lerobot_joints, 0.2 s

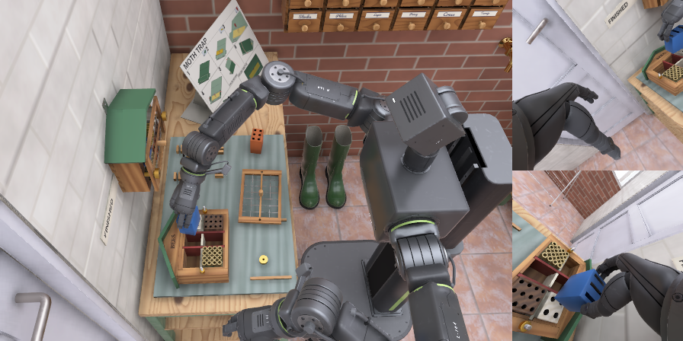R joints 104 19 -101 73 110 -49 -31, 615 22 997, 23 -5 -97, 23 97 0, 51, tips 13 6 105, 20 70 105, 6 70 105, -8 35 47, -18 35 43. L joints 162 75 -129 113 96 -82 34, 447 353 1139, 0 0 -100, -100 0 0, 81, tips 13 11 103, 20 -89 104, 6 -90 105, -8 -34 56, -18 -33 50. Torso joints 646. Base. Camera 457 539 1953, -3 -56 -83, -100 4 1
{"right_j1.pos": 104.4, "right_j2.pos": 18.7, "right_j3.pos": -101.0, "right_j4.pos": 73.0, "right_j5.pos": 110.1, "right_j6.pos": -49.0, "right_j7.pos": -30.8, "right_grip.pos": 63, "right_thumb_x.pos": 12.7, "right_thumb_y.pos": 6.2, "right_thumb_z.pos": 104.6, "right_index_x.pos": 20.0, "right_index_y.pos": 69.7, "right_index_z.pos": 105.3, "right_middle_x.pos": 5.5, "right_middle_y.pos": 69.7, "right_middle_z.pos": 104.8, "right_ring_x.pos": -8.4, "right_ring_y.pos": 35.0, "right_ring_z.pos": 47.5, "right_little_x.pos": -18.2, "right_little_y.pos": 35.0, "right_little_z.pos": 42.8, "left_j1.pos": 161.6, "left_j2.pos": 75.2, "left_j3.pos": -129.5, "left_j4.pos": 112.6, "left_j5.pos": 95.5, "left_j6.pos": -81.5, "left_j7.pos": 34.1, "left_grip.pos": 100, "left_thumb_x.pos": 12.7, "left_thumb_y.pos": 10.6, "left_thumb_z.pos": 103.2, "left_index_x.pos": 19.7, "left_index_y.pos": -89.0, "left_index_z.pos": 104.3, "left_middle_x.pos": 5.5, "left_middle_y.pos": -89.5, "left_middle_z.pos": 105.2, "left_ring_x.pos": -8.4, "left_ring_y.pos": -33.9, "left_ring_z.pos": 55.5, "left_little_x.pos": -17.9, "left_little_y.pos": -32.5, "left_little_z.pos": 50.2, "t1.pos": 646.0, "forward.pos": 0.0, "left.pos": 0.0, "turn_left.pos": 0.0}

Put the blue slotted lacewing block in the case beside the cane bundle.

{"right_j1.pos": 99.8, "right_j2.pos": 10.5, "right_j3.pos": -96.6, "right_j4.pos": 63.1, "right_j5.pos": 114.6, "right_j6.pos": -53.0, "right_j7.pos": -44.6, "right_grip.pos": 45, "right_thumb_x.pos": 13.6, "right_thumb_y.pos": 24.4, "right_thumb_z.pos": 102.8, "right_index_x.pos": 19.2, "right_index_y.pos": 60.6, "right_index_z.pos": 104.4, "right_middle_x.pos": 5.2, "right_middle_y.pos": 60.5, "right_middle_z.pos": 103.1, "right_ring_x.pos": -8.8, "right_ring_y.pos": 34.5, "right_ring_z.pos": 48.1, "right_little_x.pos": -17.7, "right_little_y.pos": 34.2, "right_little_z.pos": 43.3, "left_j1.pos": 161.6, "left_j2.pos": 75.2, "left_j3.pos": -129.4, "left_j4.pos": 112.6, "left_j5.pos": 95.5, "left_j6.pos": -81.5, "left_j7.pos": 34.1, "left_grip.pos": 100, "left_thumb_x.pos": 12.6, "left_thumb_y.pos": 10.3, "left_thumb_z.pos": 103.3, "left_index_x.pos": 19.7, "left_index_y.pos": -89.0, "left_index_z.pos": 104.2, "left_middle_x.pos": 5.6, "left_middle_y.pos": -89.5, "left_middle_z.pos": 105.3, "left_ring_x.pos": -8.2, "left_ring_y.pos": -33.8, "left_ring_z.pos": 56.3, "left_little_x.pos": -17.3, "left_little_y.pos": -32.6, "left_little_z.pos": 50.6, "t1.pos": 646.1, "forward.pos": 0.0, "left.pos": -0.1, "turn_left.pos": 0.0}
